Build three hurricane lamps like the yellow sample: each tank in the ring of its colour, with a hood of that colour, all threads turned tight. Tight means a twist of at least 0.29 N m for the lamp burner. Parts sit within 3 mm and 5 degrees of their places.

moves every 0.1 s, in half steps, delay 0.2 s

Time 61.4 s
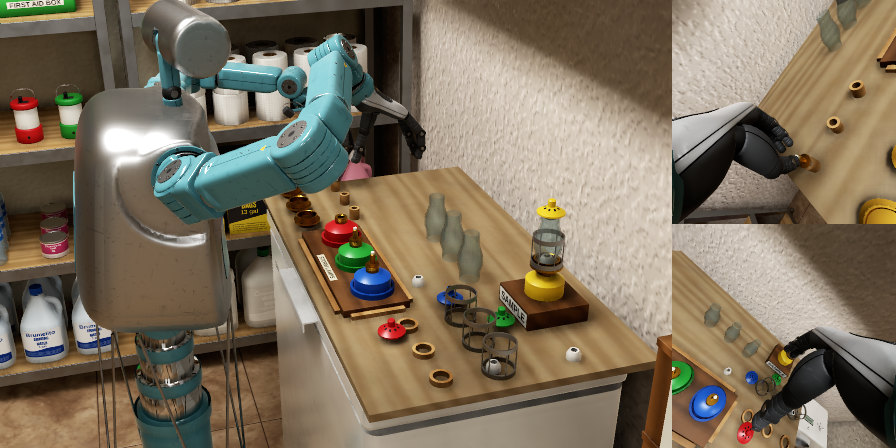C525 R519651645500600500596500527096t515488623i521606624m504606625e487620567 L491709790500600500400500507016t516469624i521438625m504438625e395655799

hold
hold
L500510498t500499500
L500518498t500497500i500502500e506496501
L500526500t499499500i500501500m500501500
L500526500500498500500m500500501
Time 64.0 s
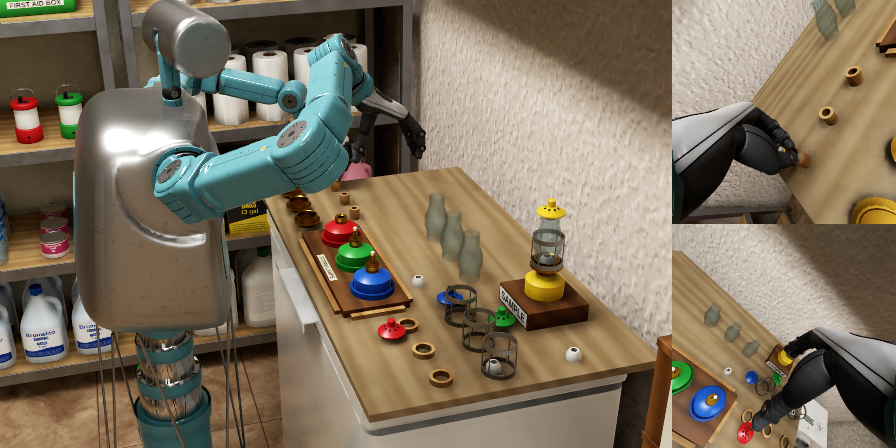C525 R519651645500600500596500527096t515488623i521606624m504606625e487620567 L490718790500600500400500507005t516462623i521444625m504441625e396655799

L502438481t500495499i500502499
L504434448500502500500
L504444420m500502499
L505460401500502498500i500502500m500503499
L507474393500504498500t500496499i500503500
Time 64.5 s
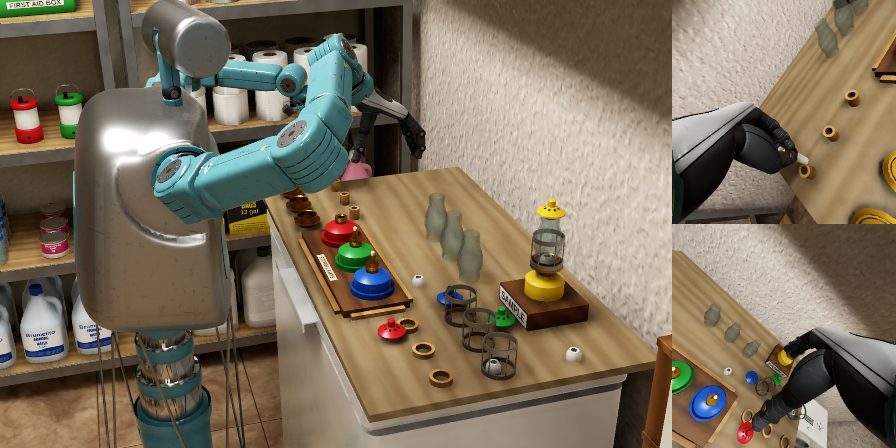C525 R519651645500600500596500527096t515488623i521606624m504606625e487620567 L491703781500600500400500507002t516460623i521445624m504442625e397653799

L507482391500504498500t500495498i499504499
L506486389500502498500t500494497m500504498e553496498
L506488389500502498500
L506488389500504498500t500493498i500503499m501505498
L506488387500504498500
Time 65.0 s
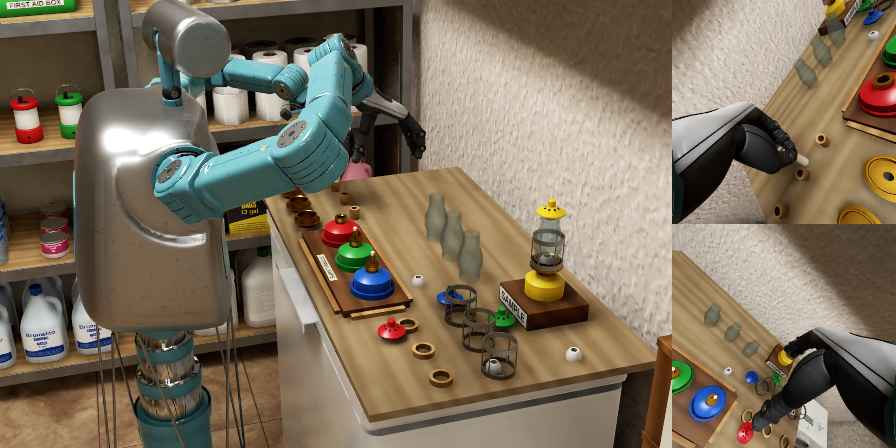C525 R519651645500600500596500527096t515488623i521606624m504606625e487620567 L493699755502600501400502509001t516460623i521446624m504442625e405653799

L504488389500502498500
L506490389500502498500e597494464
L507492393500504498500
L504496397500504498500
L504500418500502498500
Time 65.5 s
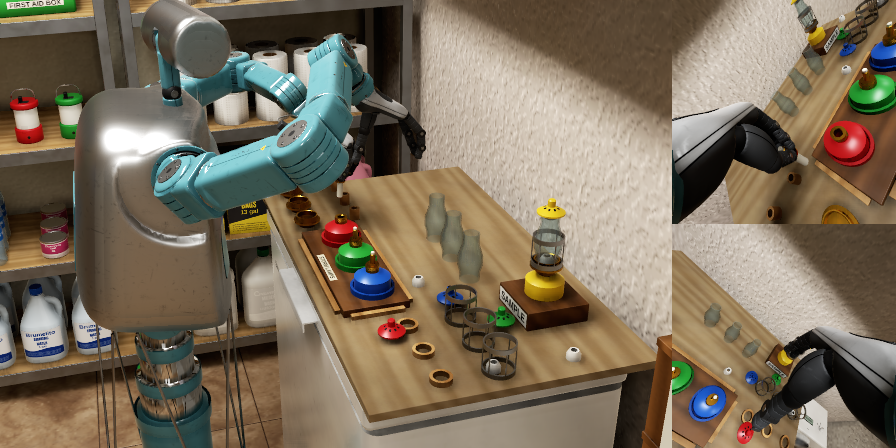C525 R519651645500600500596500527096t515488623i521606624m504606625e487620567 L495696723504600501401504513001t516460623i521446625m504442625e433652791

L503504444
L502506471
L499508486t499497499i500501500m500504499
hold
L500502498
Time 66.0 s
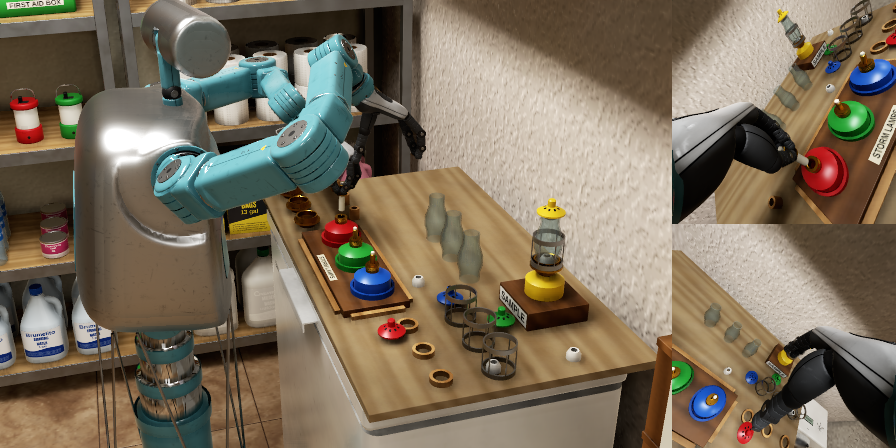C525 R519651645500600500596500527096t515488623i521606624m504606625e487620567 L495696709505600501401505513001t516460623i521446625m504442625e446653783

Lt499496499i500502499
hold
hold
L498512502500500502500
L498526502503500504500
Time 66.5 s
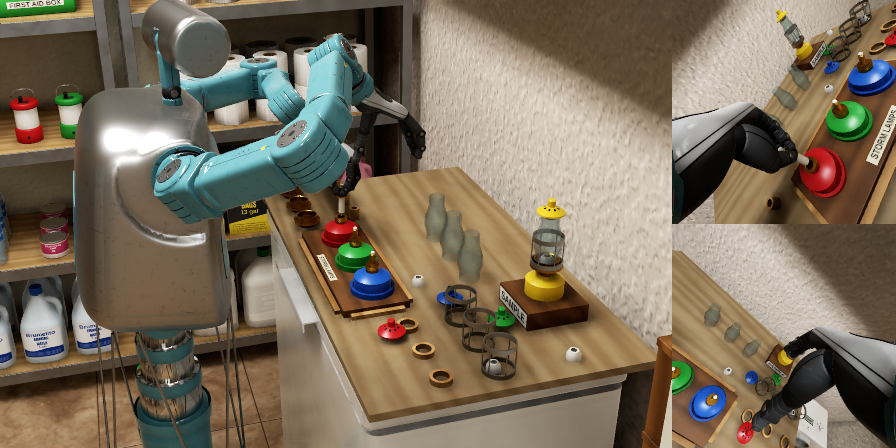C525 R519651645500600500596500527096t515488623i521606624m504606625e487620567 L495697709505600501401505513001t516461624i521447624m504442626e446653782

L498538500
L500542498e502516498
L500538500
L500528500
L500520500
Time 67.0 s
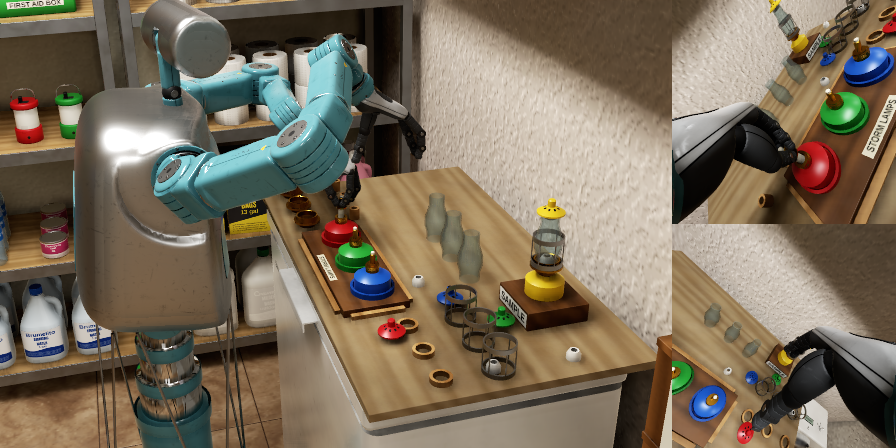C525 R519651645500600500596500527096t515488623i521606624m504606625e487620567 L495706709503600502401503513001t516461624i521447624m504442626e446657782

L500512500
L500508500
hold
L500502500
Lt499495498i500501500m500505498
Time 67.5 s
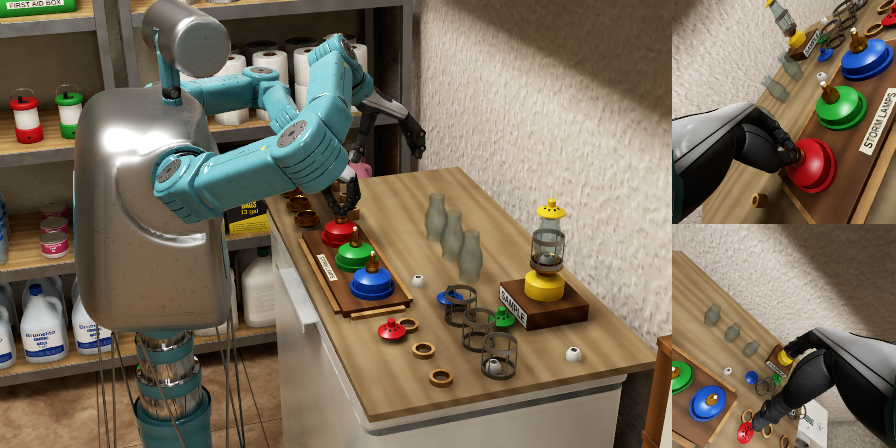C525 R519651645500600500596500527096t515488623i521606624m504606625e487620567 L495709709503600502401503514001t516461624i521447624m504442626e446659782

hold
hold
Lt499498500i500501500m500502499
L500498500t500500501i500500499m501500500
Lt500501500i500499500m500499500
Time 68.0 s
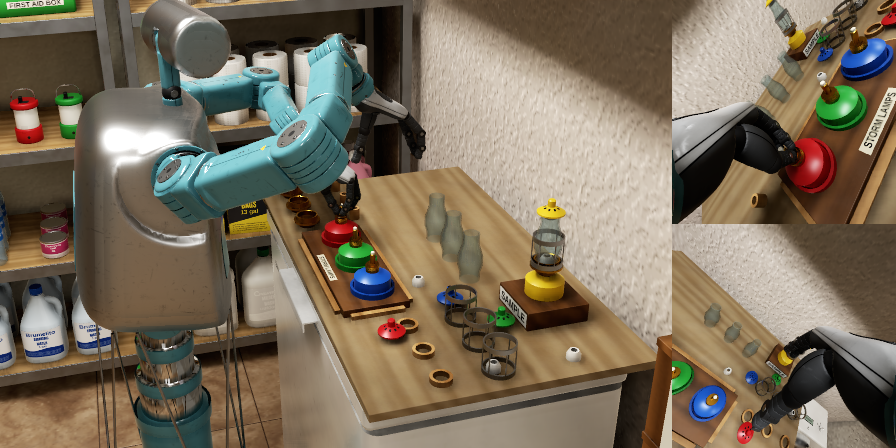C525 R519651645500600500596500527096t515488623i521606624m504606625e487620567 L495709709503600502401503513001t516460623i521446625m504443626e446660782

Lt500501500i500498500m500498500
Lt500502499i500497500m500498499
L500496500t500503500i500496500m500497500
L500474500t500508500i500491501m500493500
L499448504t500504500i500496501m500498500
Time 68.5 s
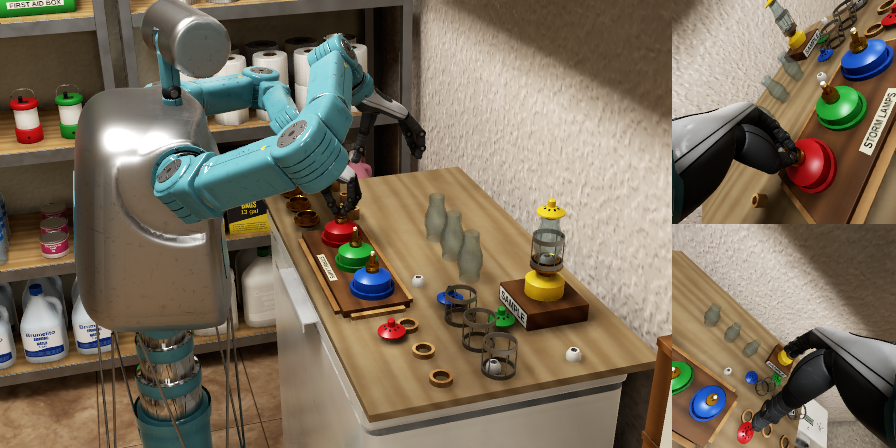C525 R519651645500600500596500527096t515488623i521606624m504606625e487620567 L495708709503600502401503513007t516463624i521444624m504440625e446659782

L491428524500498502500t500508501i500492501m500495500
L479424547500496502500t500511500i500489500m500491500
L467438572500494500500t500516500i500484500m500486500
L460458587498494500500t499518500i500482500m500483500e403476554
L458474596498494502500t499514500i500487500e386482553
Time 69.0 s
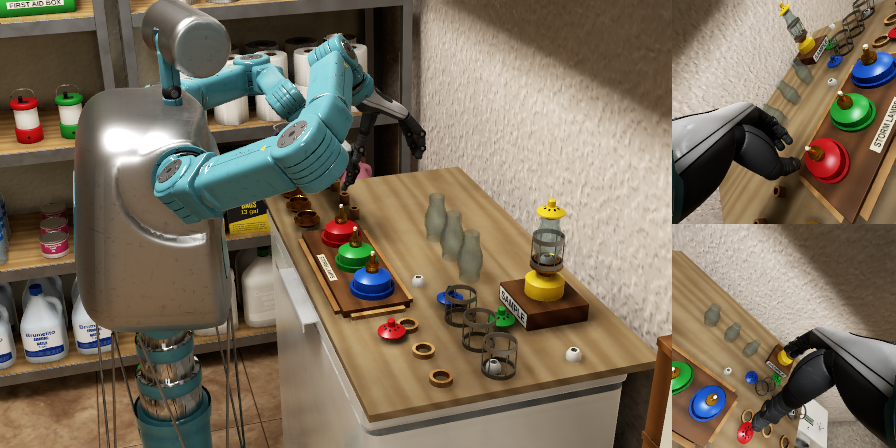C525 R519651645500600500596500527096t515488623i521606624m504606625e487620567 L491692718503600502401503511034t516477624i522429625m504428626e437651788

L456482598500494502500
L455490601500492502500
L455492601500492502500
L455494601498492502500
L456496598498492502500
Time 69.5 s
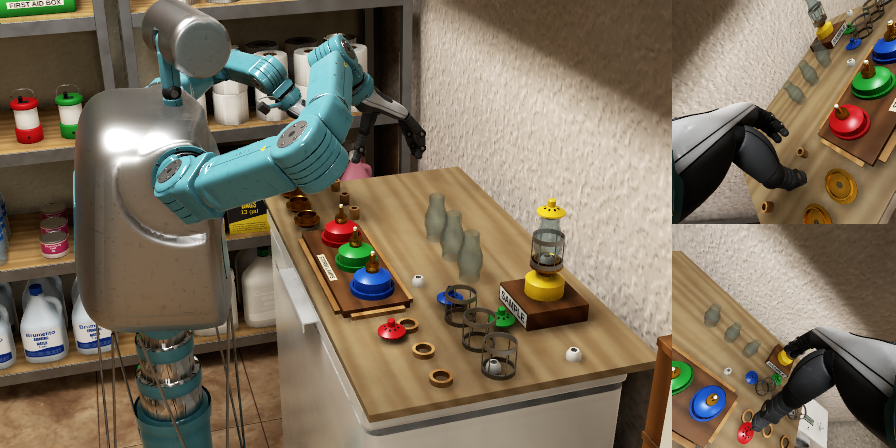C525 R519651645500600500596500527096t515488623i521606624m504606625e487620567 L481688741502600501400502505060t515491624i522416625m504416626e412649798

L456504598500492502500
L458514598500492502500
L460534594500494502500
L462554585500494502500
L471574567
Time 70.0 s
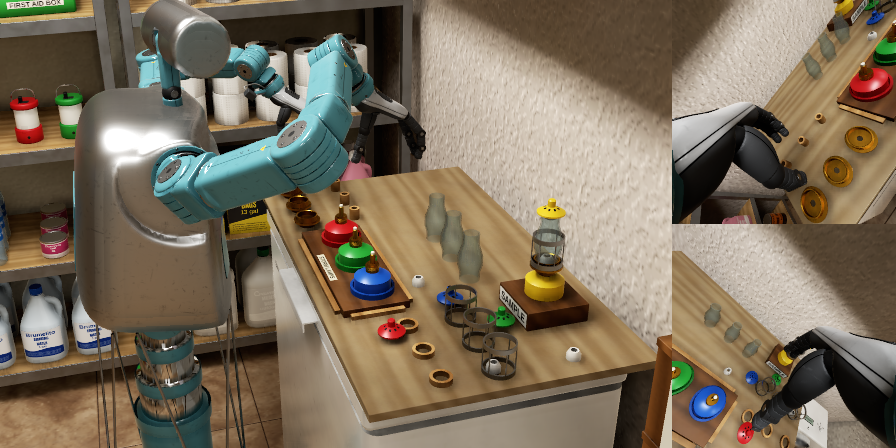C525 R519651645500600500596500527096t515488623i521606624m504606625e487620567 L468691769501600500400501498060t515491624i522416625m504416626e376650796

L478588551500496500500e465504487
L486592531e487510495
L491586518500498500500
L495564507
L498542502
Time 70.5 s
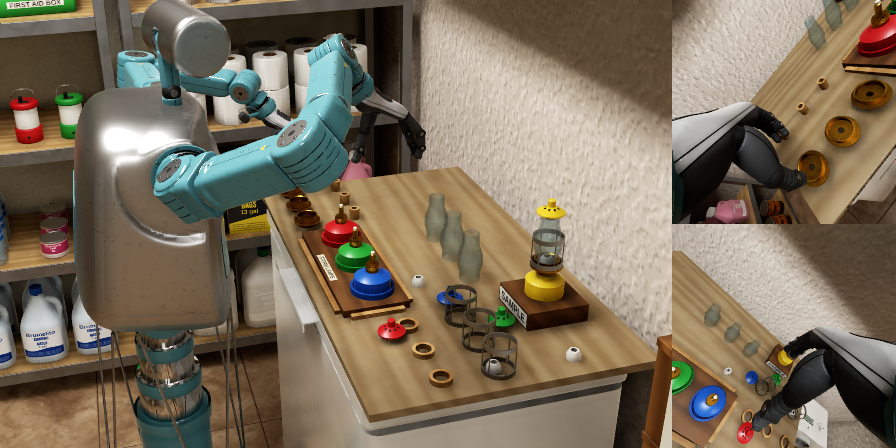C525 R519651645500600500596500527096t515488623i521606624m504606625e487620567 L463710781500600500400500495060t515491624i522416625m504416626e368651793

L500520500
L500512500
hold
hold
hold
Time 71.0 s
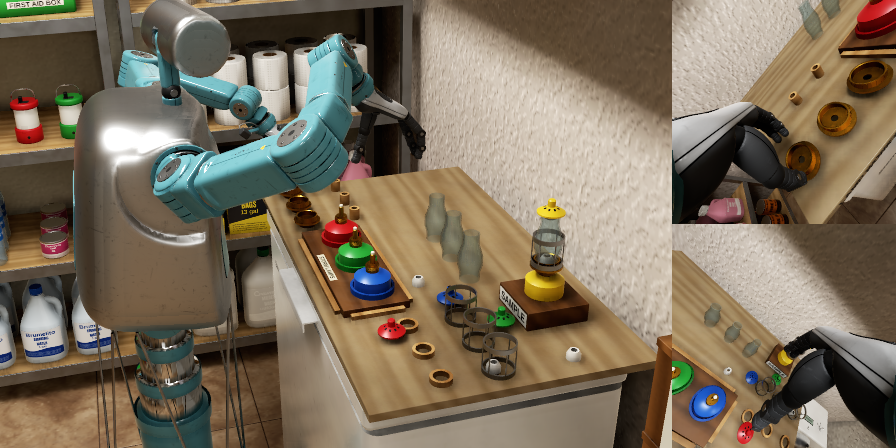C525 R519651645500600500596500527096t515488623i521606624m504606625e487619567 L462718782500600500400500495060t515491624i522416625m504416626e369651793

R490514520500494500500
R480530543500488500500
R470544565500480500500
R465554578500476500500
R460558585500476500500
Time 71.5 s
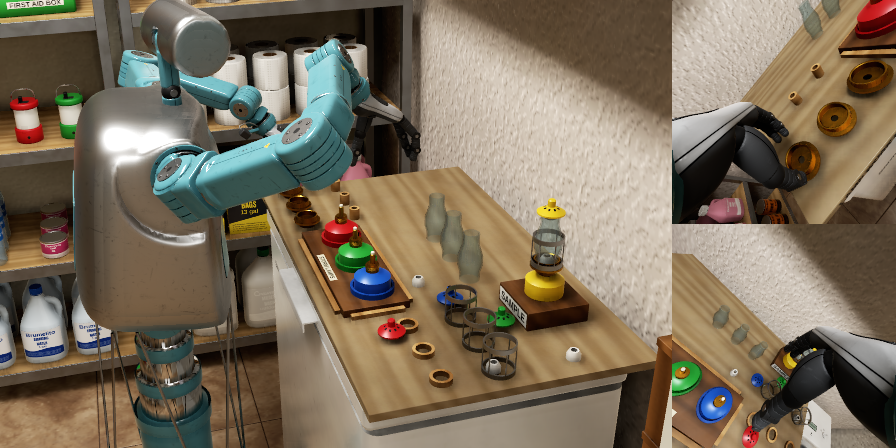C525 R515656653500600500594500535096t515488623i521606624m504606625e490620571 L462718782500600500400500495060t515491624i522416625m504416626e369651793

R460558585500476500500e531502565
R460558585500474500500e528502570
R460558584502474500500
R460558584502474502500
R460560584500474502500
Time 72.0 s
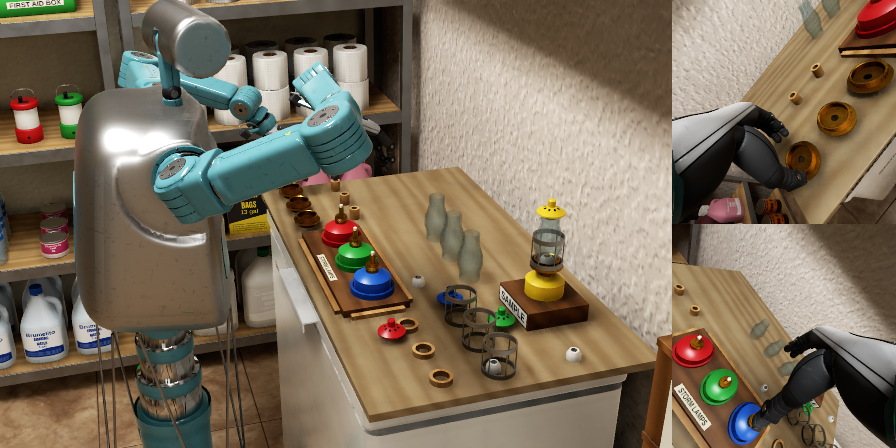C525 R505671675500600499583500555096t515488623i521606624m504606625e498621589 L462718782500600500400500495060t515491624i522416625m504416626e369651793

R460558585500474500500
R460558585502476500500e515524585
R460558585502476500500e511526584
R462558585502474500500e508534582
R462558585502474500500e502534579
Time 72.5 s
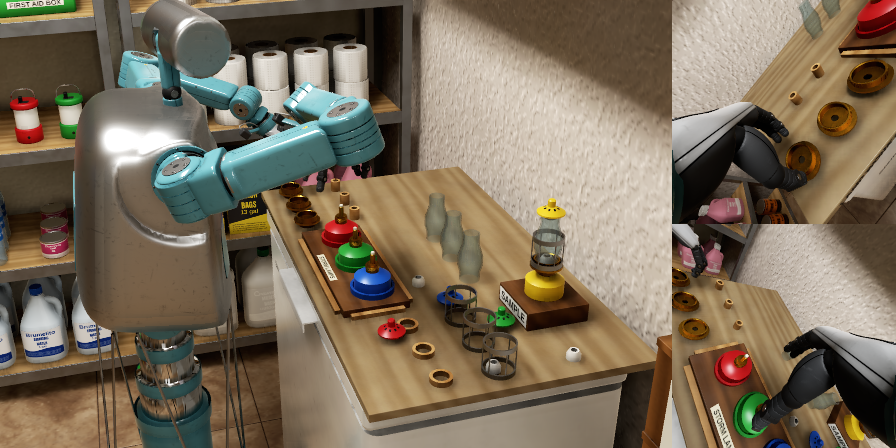C525 R494687697500600499569501573096t515488623i521606624m504606625e503627612 L462718782500600500400500495060t515491624i522416625m504416626e369651793

R462558583502474500500
R462556585502474500500
R462558585502476500500
R462560583502476500500e483562577
R463560583502476500500e481586569
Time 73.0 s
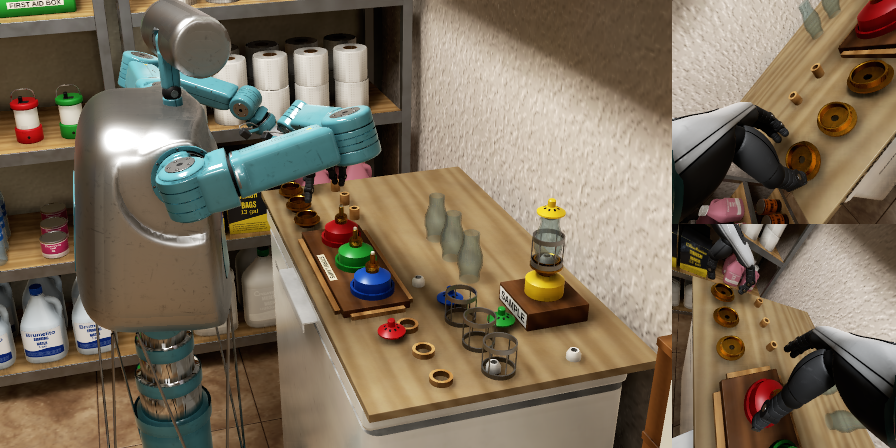C525 R483702720500600500550500587096t515488623i521606624m504606625e501638633 L462718782500600500400500495060t515491624i522416625m504416626e369651793

R466558576502478500500e479604557
R470554565500480500500e473604546
R480542545500486500500e476576531
R489528527502492500500t500502501i500498501m500497500e483548518
R498516513t500508501i500492501m500492500e491530506
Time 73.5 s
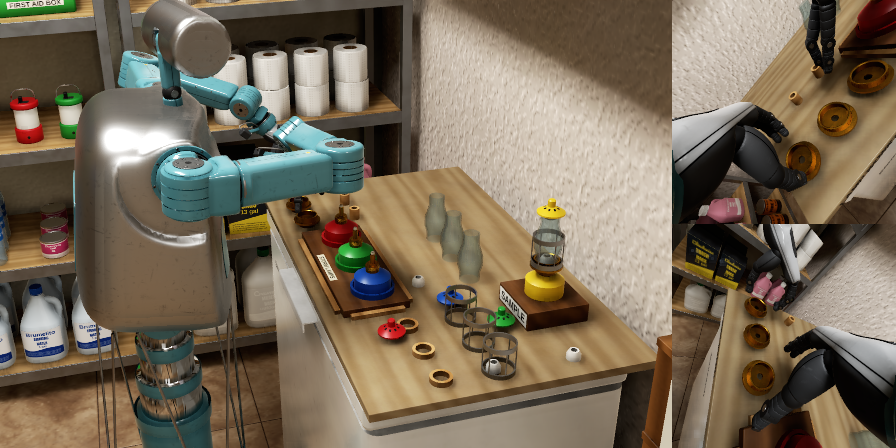C525 R474716738499600499533501594096t515488623i521606624m504606625e495660647 L462718782500600500400500495060t515491624i522416625m504416626e369651793

R501510506t500511501i500489501m500488500e494522501 L500500500
Rt500512500i500487500m500488500e498514500
R500502500t500512500i500489500m500488500
Rt500502500i500499500m500499500
Rt500509500i500495500m500496500
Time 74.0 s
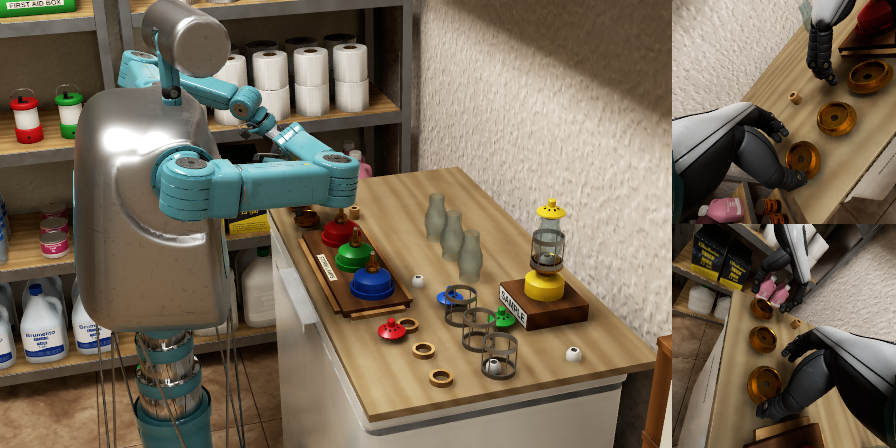C525 R474718740500600500532500595074t515502624i521590625m504592625e494665648 L462718782500600500400500495060t515491624i522416625m504416626e369651793

Rt500505500m500496500
Ri500496500m500495500
Rm500499500
R500506500t500507500i500496500m500498500
R500518500500498498500t500503500m500496500e496518499
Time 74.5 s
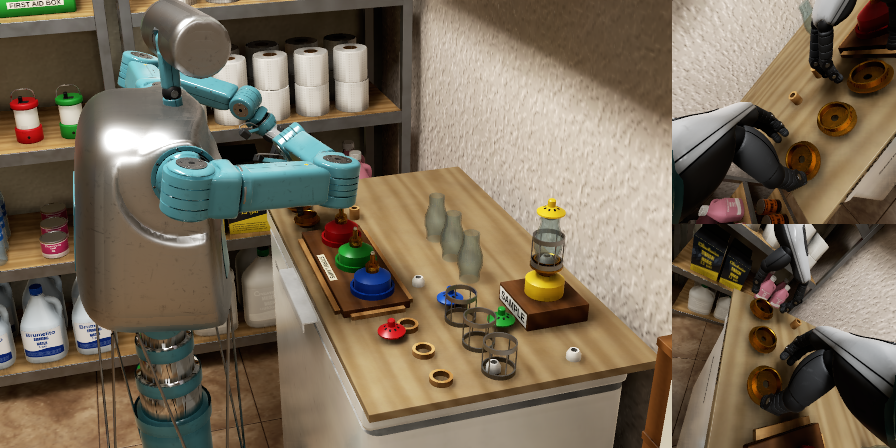C525 R474718740500600500532500595063t515509624i521586625m504587625e494665648 L462718782500600500400500495060t515491624i522416625m504416626e369651793

R500526500t500506500m500497500e493530497
R500526500t500499500e493532497
R500522500t500504500i500495500m500495500e493528497
R500516500t500504500e493524497
R500510500t500499500i500495500m500495500e493520497
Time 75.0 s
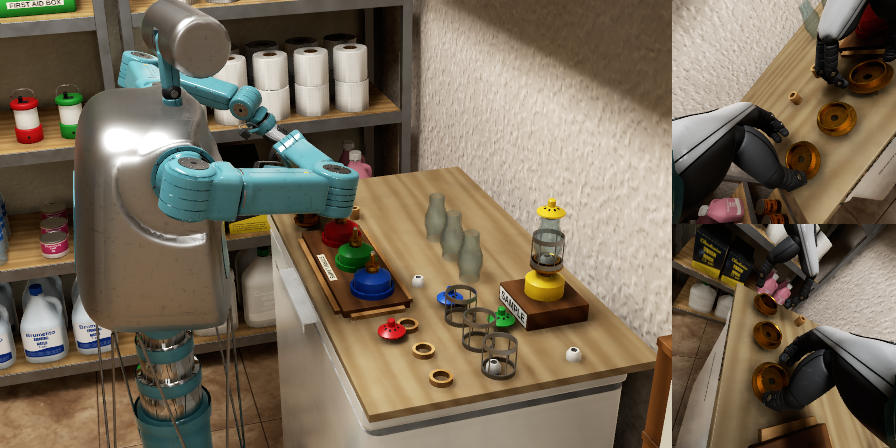C525 R474724740500600500531500595054t515513624i521581625m504583625e492672648 L462718782500600500400500495060t515491624i522416625m504416626e369651793

Ri500495500m500495500e493520497
R500502500i500499500m500495500
Ri500501500m500495500
Rm500495500
Rt500504500i500497500m500499500
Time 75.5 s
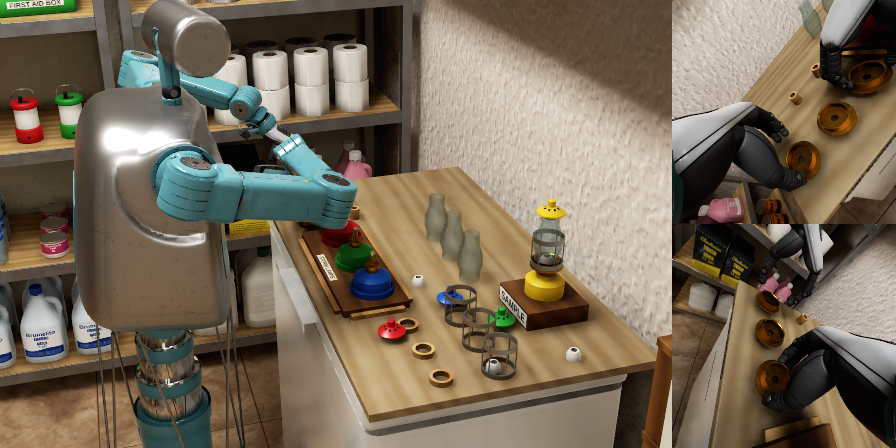C525 R474725740500600500531500595049t515512624i521577626m504576626e491675647 L462718782500600500400500495060t515491624i522416625m504416626e369651793

Rt500511499i500492499m500497499
R500498500t501517498i500488498m500496498
R502474500t501517497i500489498m500494498
R502444498t501518497i499488498m500492498
R505416487
R509402476e529428484
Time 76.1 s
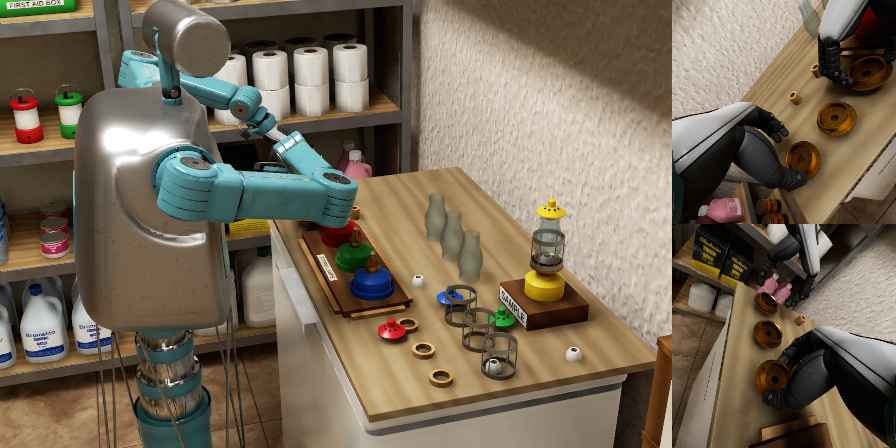C525 R474720739500600500531500595044t515516624i521574625m504574625e492673647 L462718782500600500400500495060t515491624i522416625m504416626e369651793

R520404457500498500500e540406466
R526416438e540412447
R535436420498496500500e540444423
R541456408498496502500e536470405
R544476402498496502500
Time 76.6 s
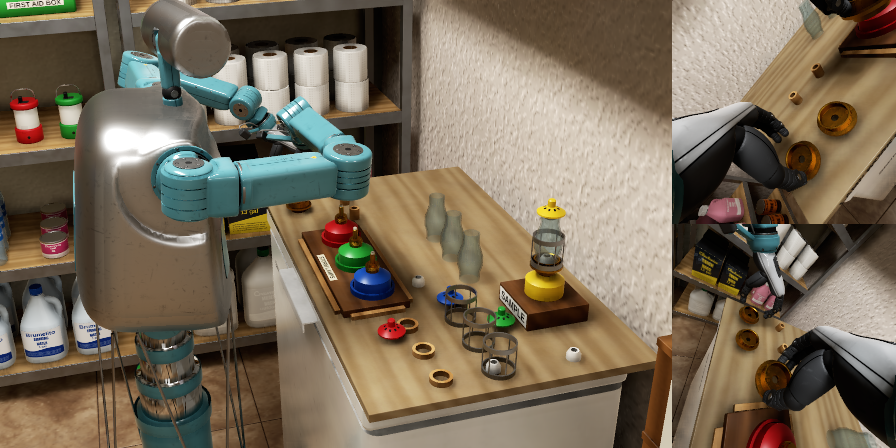C525 R479699729501600501530499595044t515515624i521574625m504574625e500657640 L462718782500600500400500495060t515491624i522416625m504416626e369651793

R545490397498496500500e523510391
R544498395498496500500
R546502395498496500500
R547502397500496500500
R545504397498494502500
